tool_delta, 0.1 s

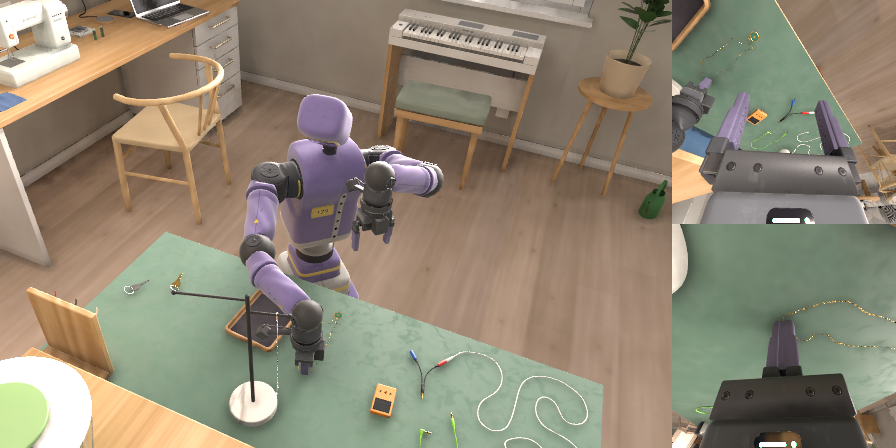R -5 1027 747, 0 100 1, 8 -1 100, 0. L 131 811 942, 0 100 0, 93 0 38, 68. Camera 1819, 4 63 78, 100 -6 0

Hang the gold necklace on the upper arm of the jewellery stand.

R500500500 L500500500500500500500
